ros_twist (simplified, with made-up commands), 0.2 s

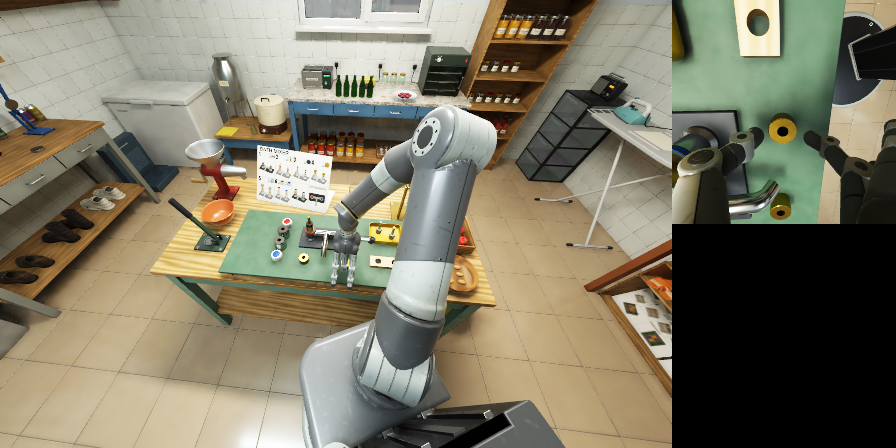R 470 -70 101, -4 2 -100, -88 48 4, 53, tips 0 -39 176, 30 125 157, 0 37 178, -30 122 159. Base. Head -19 49. Camera 13 131 897, 62 -21 -75, -33 -94 0

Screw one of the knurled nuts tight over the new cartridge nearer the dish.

twist: {linear: {x: -0.002, y: -0.001, z: -0.057}, angular: {x: 0.00, y: 0.00, z: 0.00}}
gripper: {position: 0.054}
thumb: {thumb_x: 0.000, thumb_y: 0.000, thumb_z: 0.000}
index: {index_x: 0.000, index_y: 0.000, index_z: 0.000}
middle: {middle_x: 0.000, middle_y: 0.000, middle_z: 0.000}
ring: {ring_x: 0.000, ring_y: 0.000, ring_z: 0.000}
cmd_vel: {linear: {x: 0.000, y: 0.000}, angular: {z: 0.00}}
head: {pan: 0.00, tilt: 0.00}
